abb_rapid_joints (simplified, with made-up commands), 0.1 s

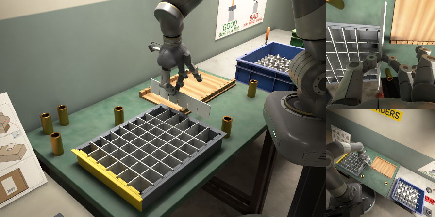R joints -4 14 -24 121 -17 55 95, 454 -164 1003, -7 -11 -99, -60 -79 13, 0, tips 0 -10 175, 30 101 174, 0 10 177, -30 108 170. Torso joints 768. Base. Camera 433 822 1501, 5 -86 -51, -100 -7 2
MoveAbsJ [-4.1,13.9,-24.2,121.4,-17.0,55.4,94.7], v10, fine, tool0;
g_MoveTo 0.0;
Set_thumb [0.0,-9.5,174.9];
Set_index [30.3,100.8,173.8];
Set_middle [0.0,9.5,177.2];
Set_ring [-30.3,107.9,170.3];
Set_torso [768.4];
Set_base [0.0,0.0,0.0];

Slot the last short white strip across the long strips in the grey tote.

MoveAbsJ [-8.4,11.3,-23.1,124.9,-17.8,55.2,101.0], v300, fine, tool0;
Set_thumb [0.0,12.1,164.2];
Set_index [30.3,97.7,174.9];
Set_middle [0.0,-23.5,158.3];
Set_ring [-30.3,108.0,170.3];
Set_base [0.1,0.0,0.0];
